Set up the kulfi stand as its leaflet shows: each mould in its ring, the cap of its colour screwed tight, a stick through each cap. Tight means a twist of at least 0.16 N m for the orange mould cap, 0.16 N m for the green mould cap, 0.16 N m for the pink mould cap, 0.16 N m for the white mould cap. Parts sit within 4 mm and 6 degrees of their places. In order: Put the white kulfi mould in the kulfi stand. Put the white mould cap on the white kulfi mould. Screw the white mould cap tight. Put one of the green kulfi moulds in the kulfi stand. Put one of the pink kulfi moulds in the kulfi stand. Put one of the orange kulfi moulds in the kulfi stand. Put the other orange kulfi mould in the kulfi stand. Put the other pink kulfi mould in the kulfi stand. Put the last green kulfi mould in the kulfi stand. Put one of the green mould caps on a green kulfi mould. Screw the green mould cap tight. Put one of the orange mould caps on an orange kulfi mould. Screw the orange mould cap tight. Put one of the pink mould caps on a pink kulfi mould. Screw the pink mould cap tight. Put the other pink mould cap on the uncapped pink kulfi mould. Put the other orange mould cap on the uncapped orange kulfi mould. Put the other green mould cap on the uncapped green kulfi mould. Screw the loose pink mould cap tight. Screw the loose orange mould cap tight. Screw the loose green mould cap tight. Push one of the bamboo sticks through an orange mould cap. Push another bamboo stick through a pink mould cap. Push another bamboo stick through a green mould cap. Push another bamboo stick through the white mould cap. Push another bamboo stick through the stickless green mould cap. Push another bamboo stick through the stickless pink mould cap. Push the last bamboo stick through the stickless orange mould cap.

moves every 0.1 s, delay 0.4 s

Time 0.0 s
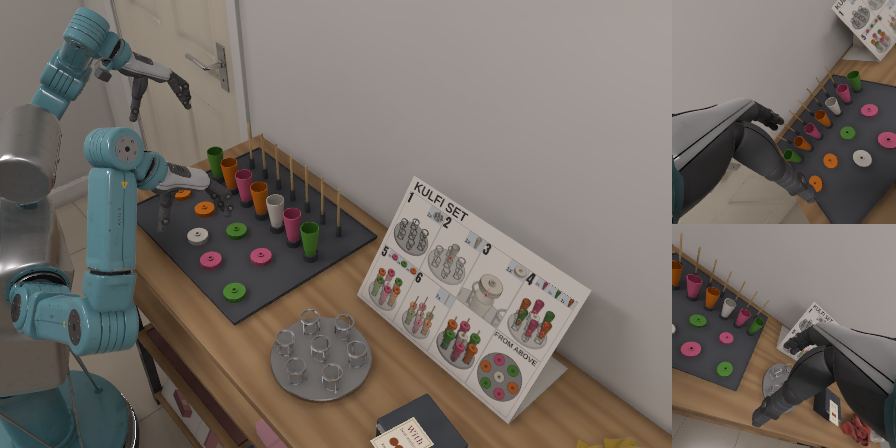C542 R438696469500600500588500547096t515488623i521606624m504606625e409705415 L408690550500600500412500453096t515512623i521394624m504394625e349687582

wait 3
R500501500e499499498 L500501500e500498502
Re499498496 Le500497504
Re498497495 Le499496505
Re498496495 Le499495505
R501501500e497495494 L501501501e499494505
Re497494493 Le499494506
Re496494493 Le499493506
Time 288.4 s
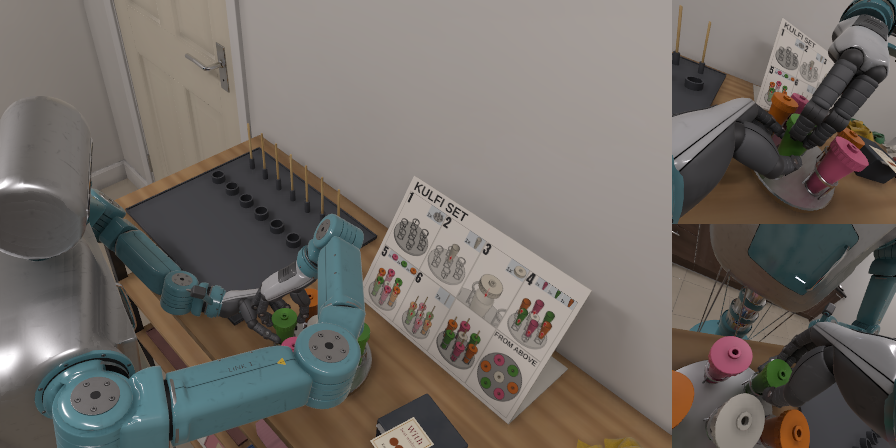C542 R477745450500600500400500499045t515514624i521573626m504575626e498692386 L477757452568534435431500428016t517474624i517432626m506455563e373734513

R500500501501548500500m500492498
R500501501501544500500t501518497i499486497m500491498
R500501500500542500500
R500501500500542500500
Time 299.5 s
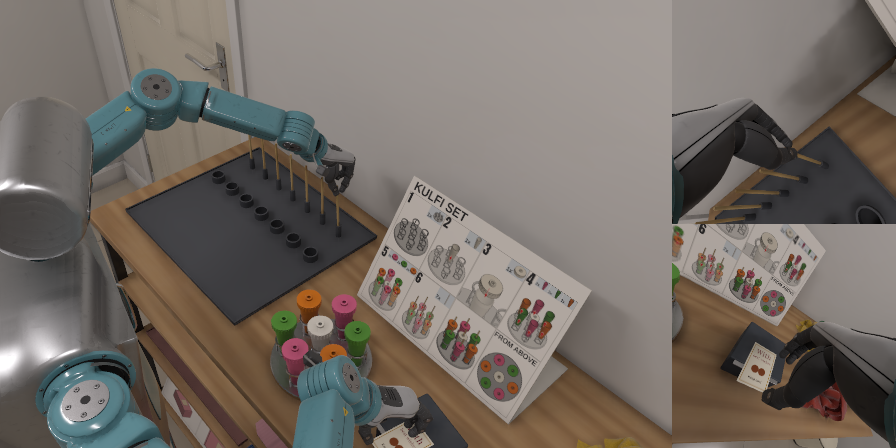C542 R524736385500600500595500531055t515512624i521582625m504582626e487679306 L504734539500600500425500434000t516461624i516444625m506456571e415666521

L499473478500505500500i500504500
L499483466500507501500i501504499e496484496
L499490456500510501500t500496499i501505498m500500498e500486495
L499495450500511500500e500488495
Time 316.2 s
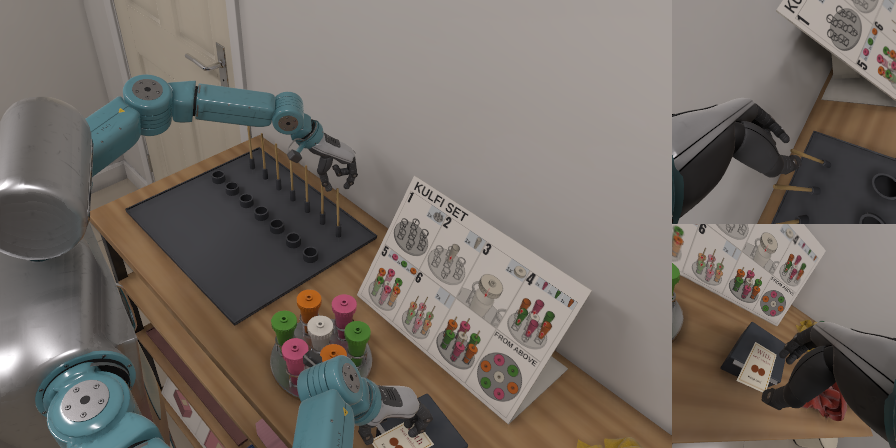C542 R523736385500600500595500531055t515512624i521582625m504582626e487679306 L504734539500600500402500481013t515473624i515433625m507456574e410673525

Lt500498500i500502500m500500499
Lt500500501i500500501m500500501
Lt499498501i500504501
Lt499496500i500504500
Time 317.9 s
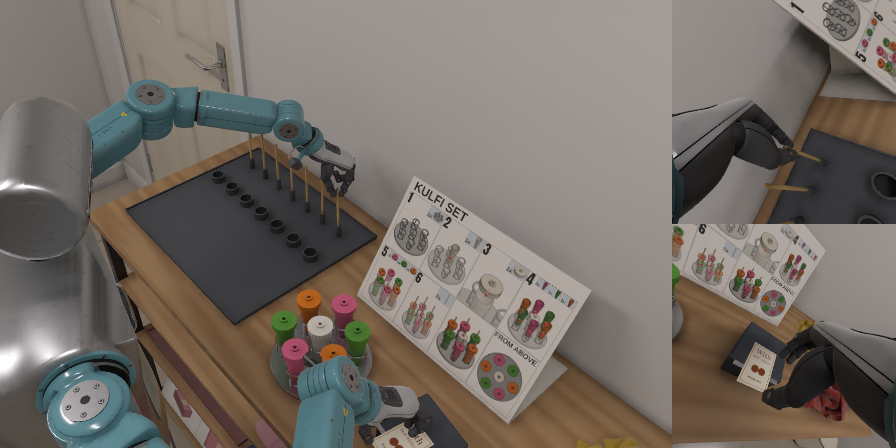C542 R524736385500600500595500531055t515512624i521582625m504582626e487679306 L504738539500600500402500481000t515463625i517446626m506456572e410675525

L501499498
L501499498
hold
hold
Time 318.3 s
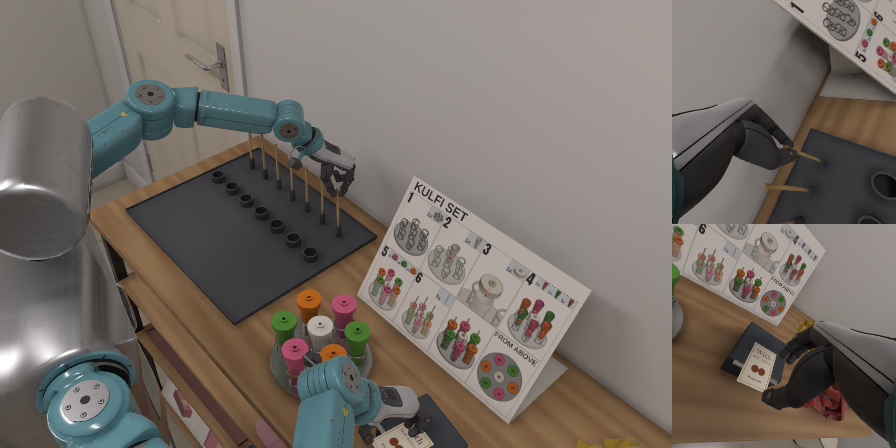C542 R524736385500600500595500531055t515512624i521582625m504582626e487679306 L504738539500600500402500481000t515463625i517446626m506456571e411675525

hold
L500494500
L500488500
L500478500
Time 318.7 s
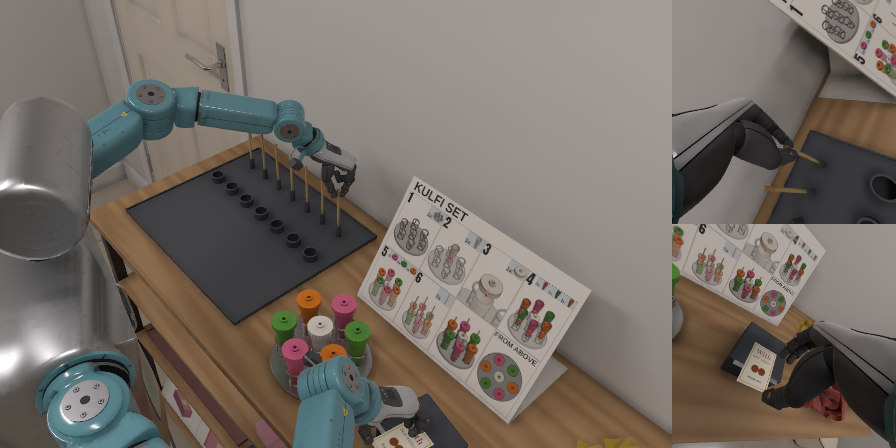C542 R524736385500600500595500531055t515512624i521582625m504582626e487679306 L505737538500600500402500481000t515463625i517446626m506456571e411675525

L500470499e498482499
L500463498
L500460496
L499465488
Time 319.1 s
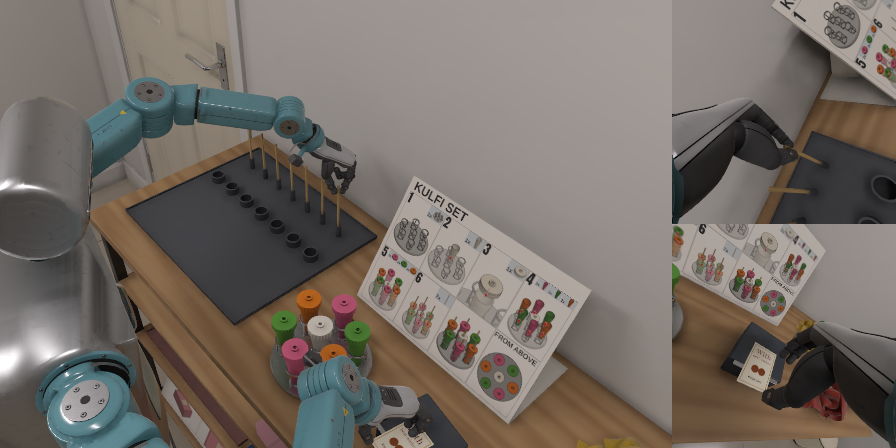C542 R524736385500600500595500531055t515512624i521582625m504582626e487679306 L505734538500600500402500481000t515463625i517446626m506456571e410674525

L499473478500502500500
L499483465500503500500
L499490456500504500500
L499495450499504500500e501485495
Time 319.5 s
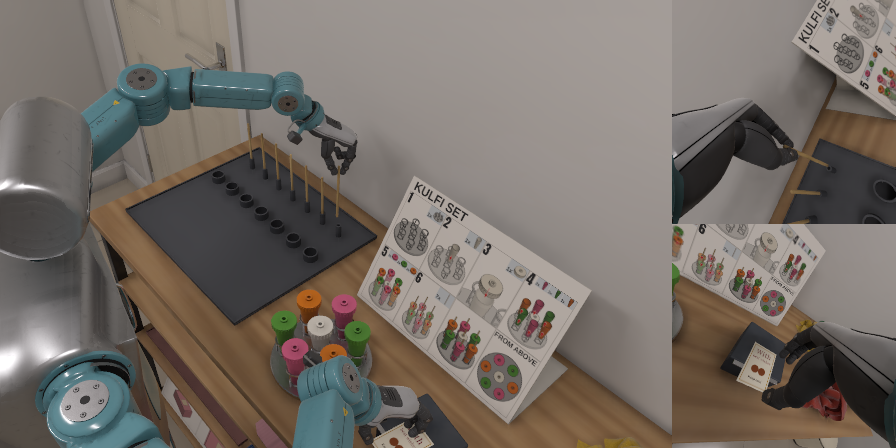C542 R524736385500600500595500531055t515512624i521582625m504582626e487679306 L505718537500600500402500481000t515463625i517446626m506456571e409666525

L499497447499504500500
L498498446500505501500
L498499446500505501500
L499498447499505500500e511488488
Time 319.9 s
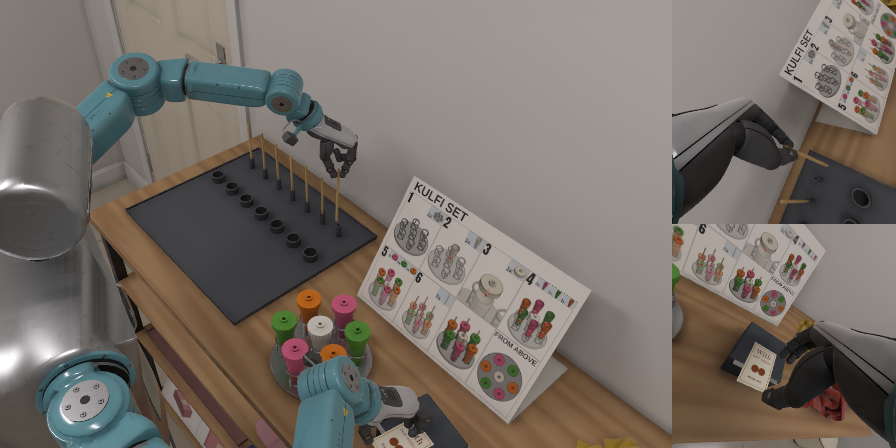C542 R523736385500600500595500531055t515512624i521582625m504582626e487679306 L504712521500600500401500485000t515463625i517446626m506456571e408660524

L499498447499504500500
L498498446500504500500
L498498446500505500500
L499498447499505500500e516491481
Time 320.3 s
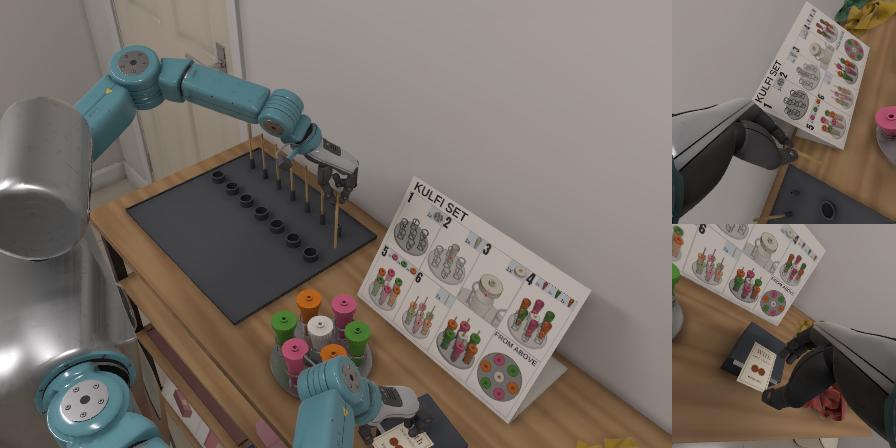C542 R524736385500600500595500531055t515512624i521582625m504582626e487679306 L504711498500600500400500492000t515463625i517446626m506456571e410655521

L499498447499505500500e518490477
L499498446500505500500
L498498446500504500500
L498498447500504500500
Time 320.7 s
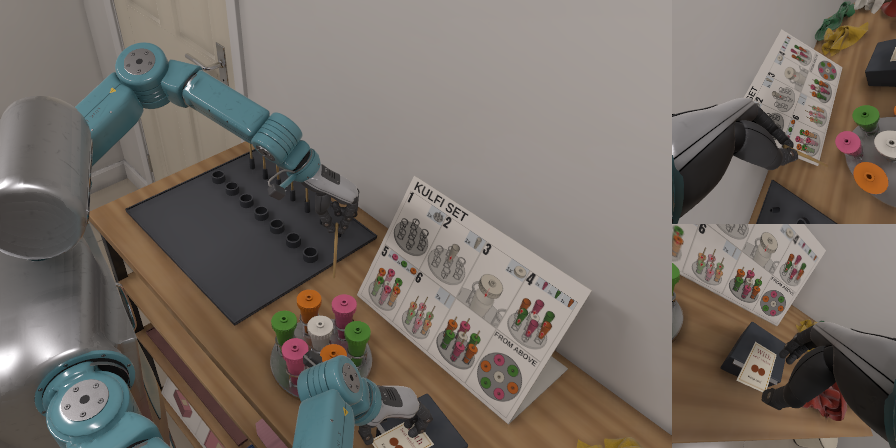C542 R524736385500600500595500531055t515512624i521582625m504582626e487679306 L503710476500600500400500499000t515463625i517446626m506456571e416650514

L499498448500505500500e518494470
L499498453499504500500e515494471
L499498460499503500500
L499499471500503500500
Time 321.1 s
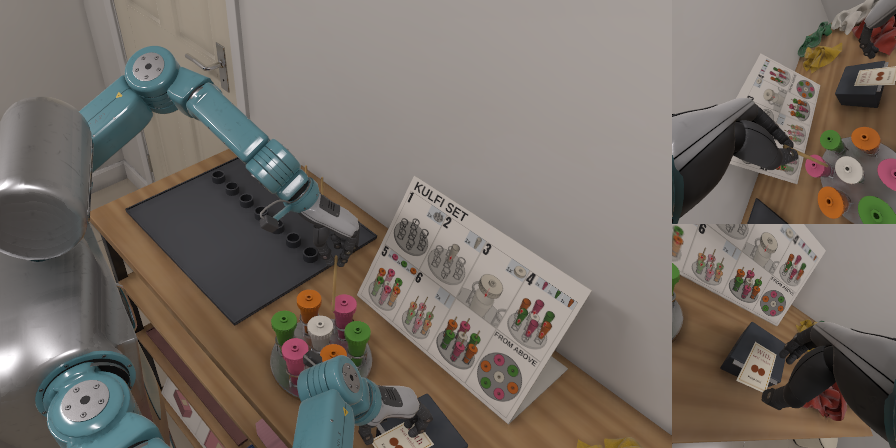C542 R524736385500600500595500531055t515512624i521582625m504582626e487679306 L502709453500600500400500505000t515463625i517446626m506456571e424646504

L499499482
L499500491
hold
hold
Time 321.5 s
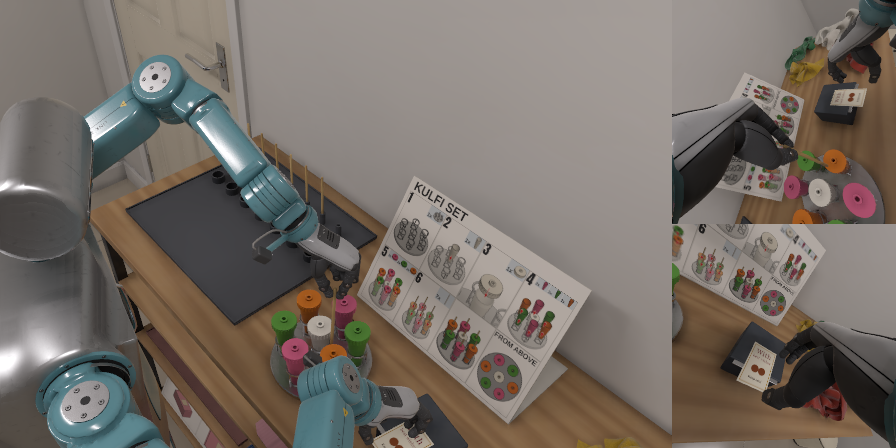C542 R524736385500600500595500531055t515512624i521582625m504582626e487679306 L502708434500600500401500511000t515463625i517446626m506456571e431644492

hold
hold
L501501501500500499500
L501502501
L501503501501500499500
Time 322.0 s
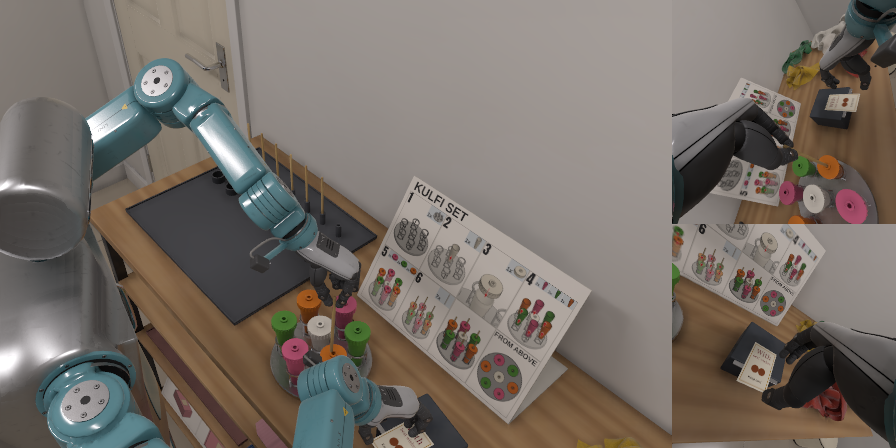C542 R524736385500600500595500531055t515512624i521582625m504582626e487679306 L502708430500600500401500512000t515463625i517446626m506456571e432644489

L501503501
L501502500
hold
hold
hold
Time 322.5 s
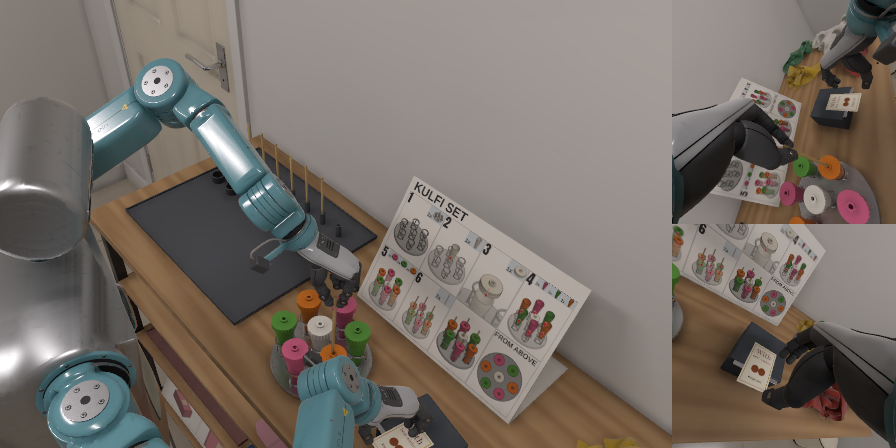C542 R524736385500600500595500531055t515512624i521582625m504582626e487679306 L502709431501600501401501512000t515463625i517446626m506456571e432645489

L499501500
L499503499
L499507499
L500513499
L500521500
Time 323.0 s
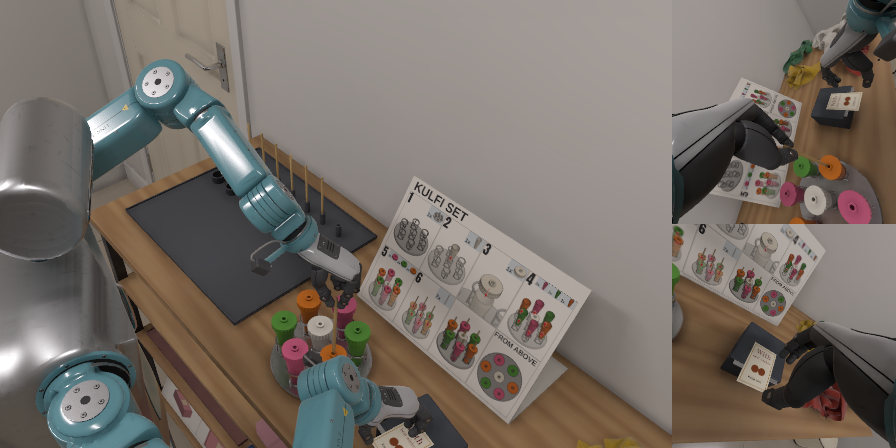C542 R524736385500600500595500531055t515512624i521582625m504582626e487679306 L503710431501600501401501512000t515463625i517446626m506456571e432645489

L499529500
L499533500e507513498
L499533499e507513497
L499532499e508516497
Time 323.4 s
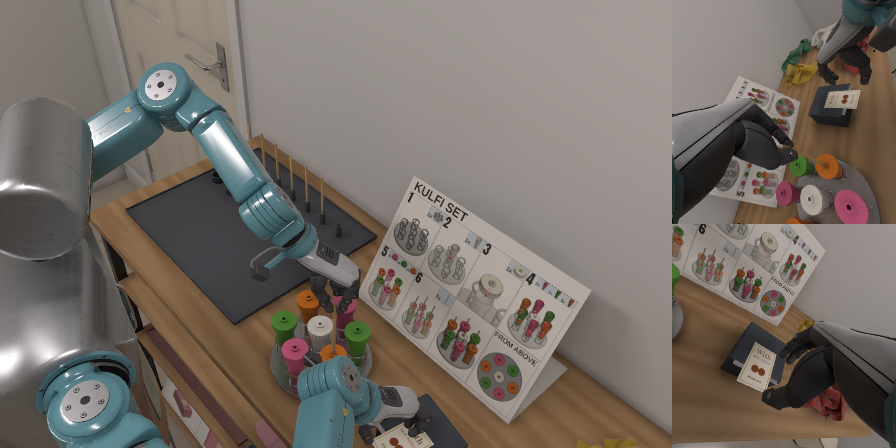C542 R523736385500600500595500531055t515512624i521582625m504582626e487679306 L502714430501600501401501512000t515463625i517446626m506456571e433646489

L499529499e508522501
L500521500e505519504
L500512500e503516505
hold
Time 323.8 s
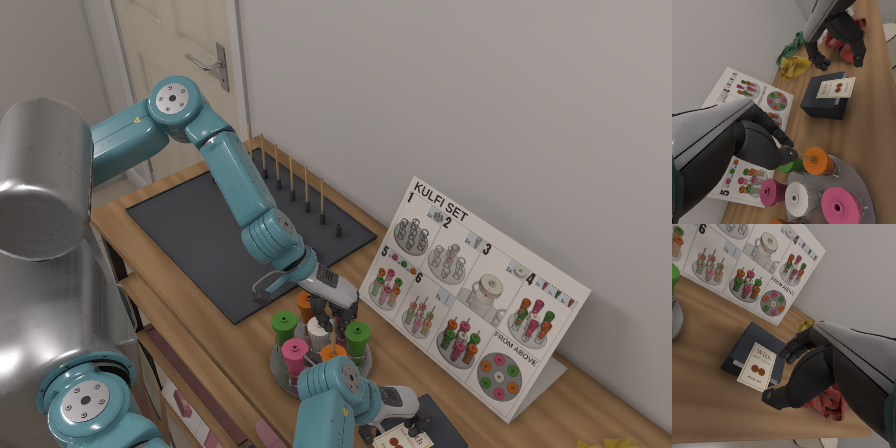C542 R524736385500600500595500531055t515512624i521582625m504582626e487679306 L502727430501600501401501512000t515463625i517446626m506456571e436652488

hold
hold
hold
Lt501498499i500502499
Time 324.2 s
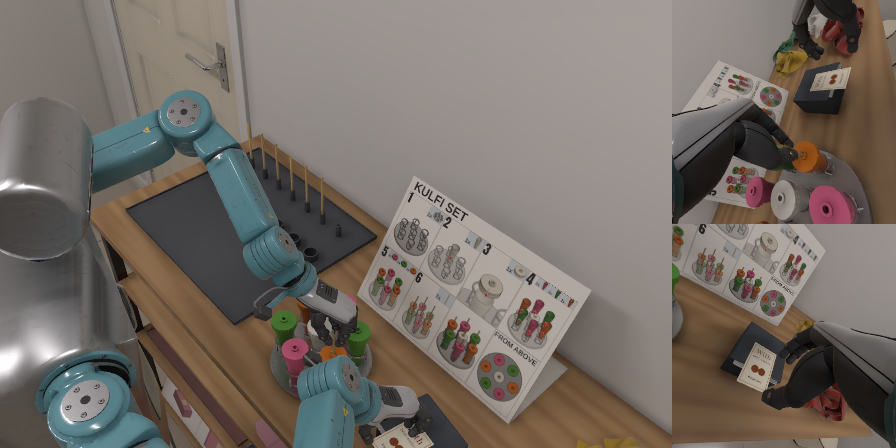C542 R523736385500600500595500531055t515512624i521582625m504582626e487679306 L502735430501600501401501512000t515463625i517446626m506456571e439659489

Lt500499500i500501500
Lt500501500i500499500
Lt500502500i500499500
Lt500502500i500498500
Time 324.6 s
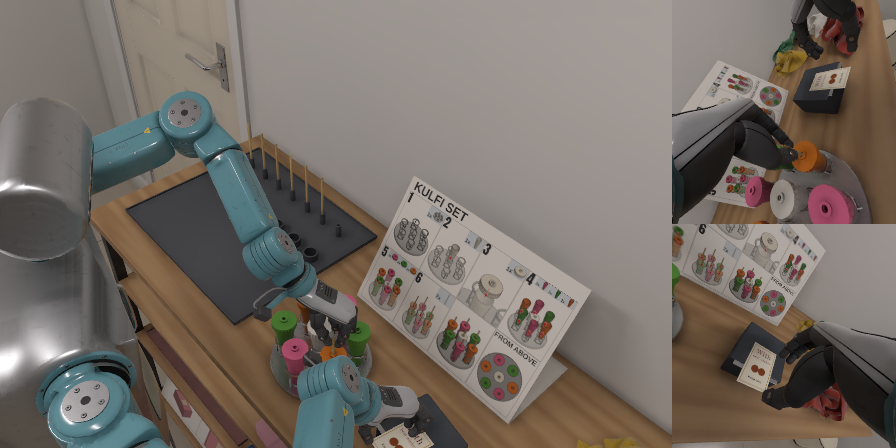C542 R524736385500600500595500531055t515512624i521582625m504582626e487679306 L502735430501600501401501512000t515463625i517446626m506456571e439660489

Lt500503500i500497500
Lt500504500i499493500m500500501
Lt500502500i499495499m500500502
hold
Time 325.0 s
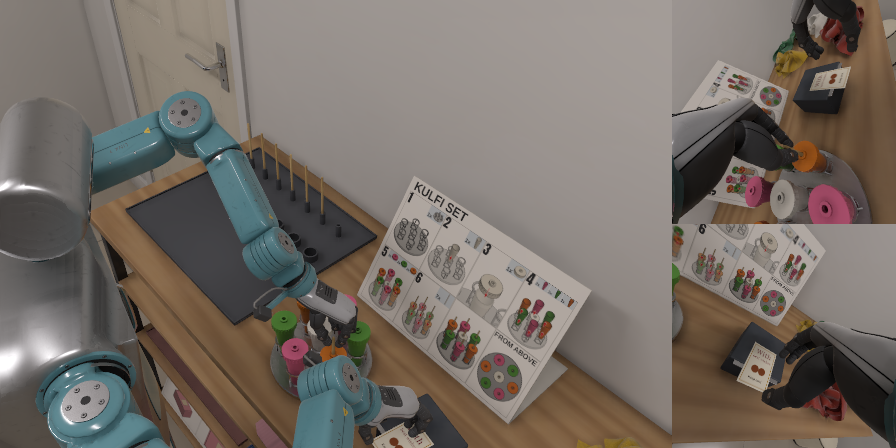C542 R524736385500600500595500531055t515512624i521582625m504582626e487679306 L502735430501600501401501512000t515465625i516444626m506456571e439660489

Lm500500502
L500499500i499500500
L500495500i500501500m500500501
L500488501
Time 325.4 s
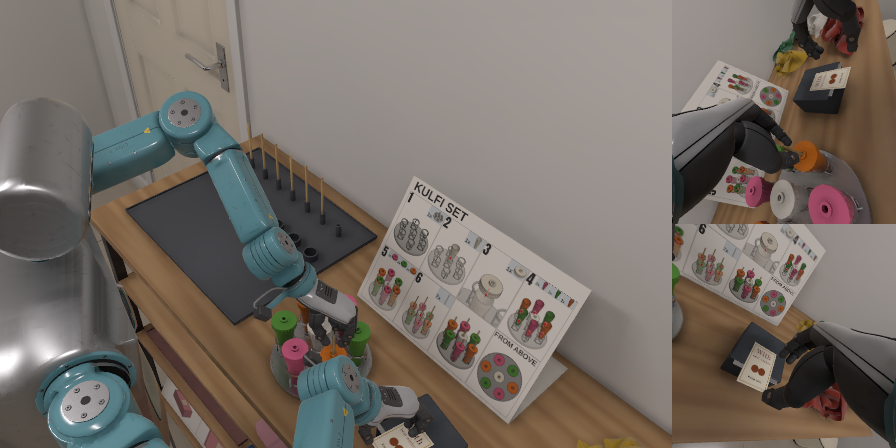C542 R524736385500600500595500531055t515512624i521582625m504582626e487679306 L502735430501600501401501512005t515468625i516439626m506456572e439660489

L500480502
L500474505
L499474514500499500500
L499479524500498500500t500503500i499496500e486486517
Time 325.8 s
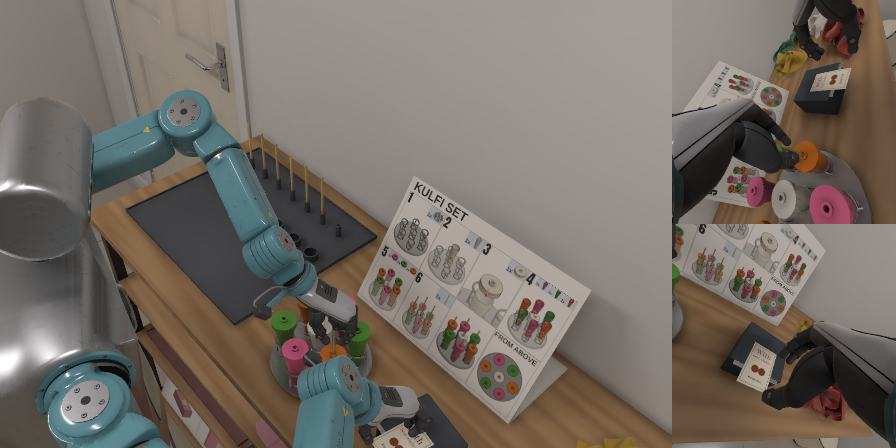C542 R524736385500600500595500531055t515512624i521582625m504582626e487679306 L502734430501600501401501512005t515468625i515439625m506456574e438660490

L498489536500497500500t500507500i499492500e484490522
L498497546500497500500e481497529
L497502551500496501500i500495500e479502532
L497504553500496501500e479505530
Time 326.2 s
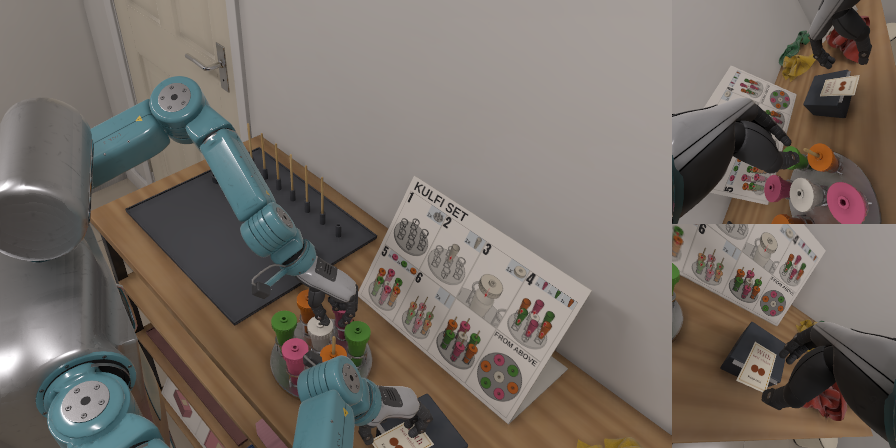C542 R524736385500600500595500531055t515512624i521582625m504582626e487679306 L502724434502600501401502511005t515468625i516440625m506456574e435655493

L497505553500496500500e477505529
L497505553500496500500e477506527
L497504554500496500500e477505524
L497505554500496501500
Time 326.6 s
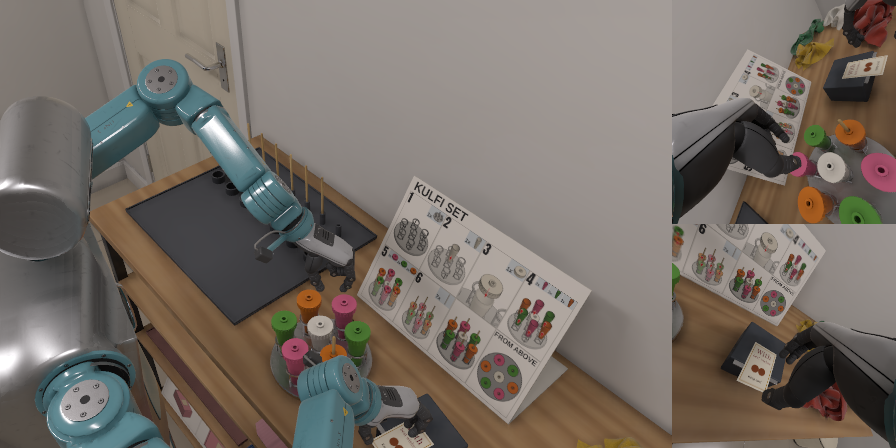C542 R524736386500600500595500531055t515512624i521582625m504582626e487679306 L500722454501600501400501506015t515474625i515432625m507456574e428653504

L497505554500496501500
L498505553500496500500
L498505553500496500500e481508515
L497505554500496500500e484507512
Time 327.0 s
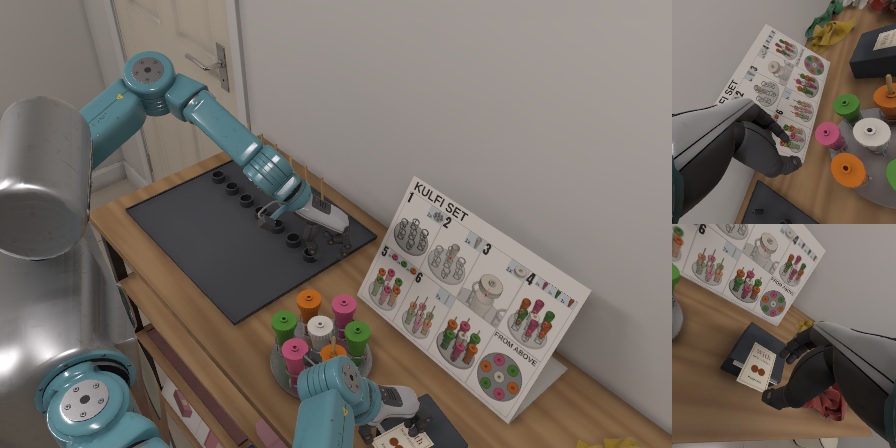C542 R523736385500600500595500531055t515512624i521582625m504582626e487679306 L499724477501600501400501500016t515475625i515432625m507456574e417655516

L497504554500495500500
L497504554500495500500
L497504553500496500500
L497505553500496500500
